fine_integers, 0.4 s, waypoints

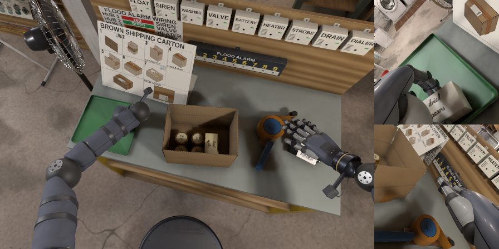R 473 -388 231, 18 13 -97, 80 56 23, 27, tips 55 104 74, 26 141 100, 4 151 106, -17 144 98, -40 123 85. L 639 250 32, -1 0 -100, -33 -94 0, 45, tips 15 -13 124, 24 -73 125, 6 -73 125, -10 -40 64, -21 -40 57. Base. Camera 242 -37 992, 37 3 -93, 5 -100 -1
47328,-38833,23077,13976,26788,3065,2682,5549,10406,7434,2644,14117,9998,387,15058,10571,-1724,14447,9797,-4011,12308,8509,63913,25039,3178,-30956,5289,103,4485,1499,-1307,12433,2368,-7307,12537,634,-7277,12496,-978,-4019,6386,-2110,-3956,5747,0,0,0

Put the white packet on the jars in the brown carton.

47314,-38828,23090,13975,26786,3064,2710,5529,10344,7453,2677,14442,9559,386,15353,10148,-1725,14427,9809,-3970,12259,8509,64891,24620,8747,-30615,6959,88,2985,1572,-3087,12160,2264,-6307,12347,627,-6274,12195,-972,-4010,5935,-2051,-3957,5471,1,-1,3
